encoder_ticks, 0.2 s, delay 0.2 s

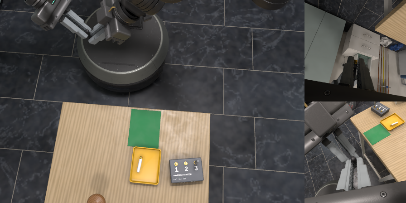R joints 102 24 -93 127 -47 -15 120, 454 33 252, 24 66 -71, 94 -34 1, 9. L joints 90 40 -83 130 -51 -7 103, 455 53 226, 19 -69 -70, 97 26 0, 8. Torso joints 715. Camera 838 245 910, -30 -2 -95, -8 100 0
3209,2325,992,3489,1512,1881,3419,9,3067,2507,1106,3522,1467,1968,3216,8,715

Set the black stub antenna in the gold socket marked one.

3208,2324,992,3489,1512,1881,3419,0,3066,2508,1106,3521,1468,1968,3215,27,715
